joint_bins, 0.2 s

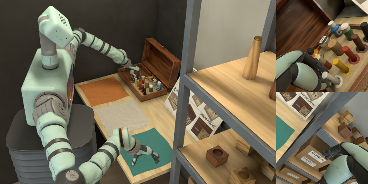R joints 34 81 -44 135 63 -73 81, 400 -258 202, 0 0 -100, 99 17 0, 81, tips 13 -10 103, 18 89 104, 3 90 105. L joints 7 84 -36 84 73 -22 35, 409 574 73, 3 -3 -100, -97 -23 -2, 4, tips 12 -30 105, 18 -51 106, 3 -43 104. Torso joints 298. Base. Camera 313 -1149 1218, 5 81 -59, 100 -6 0

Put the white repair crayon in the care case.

128 128 128 128 128 128 128 255 128 128 128 128 128 128 128 128 128 128 128 128 128 128 128 128 0 128 128 128 128 128 128 128 128 128 128 128 128 128
